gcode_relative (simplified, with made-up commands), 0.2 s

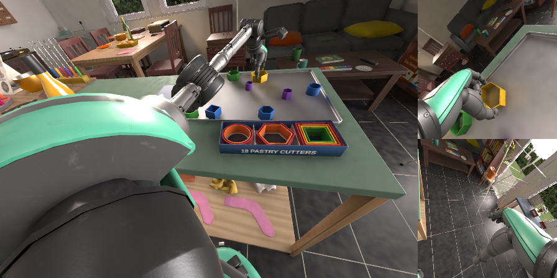R 461 -259 366, -1 0 -100, 100 0 -1, 96, tips 15 -12 123, 21 106 124, 4 106 125, -13 107 122, -28 104 102. L 682 569 40, 0 -2 -100, -89 -46 1, 43, tips 15 -7 124, 15 -86 125, 6 -44 73, -10 -40 66, -21 -39 59. Base. Head 57 40. Camera 118 71 354, 30 64 -70, 83 -54 -14

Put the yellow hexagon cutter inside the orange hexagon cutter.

T2 G91 G1 X-0.7 Y0.4 Z1.2 A0.0 B0.0 C0.0 S26.8
T2 M100 (thumb) 0.1 -4.3 0.0
T2 M100 (index) 0.1 2.7 0.0
T2 M100 (middle) 0.0 0.0 -1.0
T2 M100 (ring) 0.0 0.0 -1.0
T2 M100 (little) 1.0 0.0 -1.3
